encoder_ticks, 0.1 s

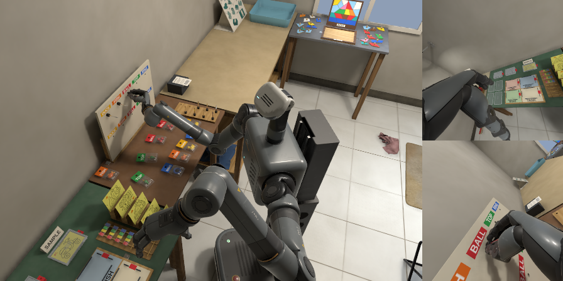R joints 20 15 28 100 123 56 -43, 619 -600 1082, 84 -54 0, -54 -84 0, 7, tips 17 33 123, 24 57 125, 6 55 125, -13 51 121. L joints 57 97 -3 105 98 -103 31, 466 387 1355, 0 0 -100, -100 0 0, 96, tips 17 13 122, 29 -106 123, 6 -107 125, -18 -107 121. Torso joints 652. Base. Camera 414 778 2098, -11 -69 -71, -99 15 1
2272,2222,2369,3183,3453,2681,1560,7,17,33,123,24,57,125,6,55,125,-13,51,121,2692,3155,2013,3247,3165,875,2395,96,17,13,122,29,-106,123,6,-107,125,-18,-107,121,652,0,0,2048

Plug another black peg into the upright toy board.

2279,2225,2368,3170,3448,2677,1566,0,18,44,120,24,51,123,6,49,122,-13,51,121,2700,3150,2005,3246,3160,873,2396,96,17,13,122,29,-106,123,6,-107,125,-18,-107,121,652,0,0,2048
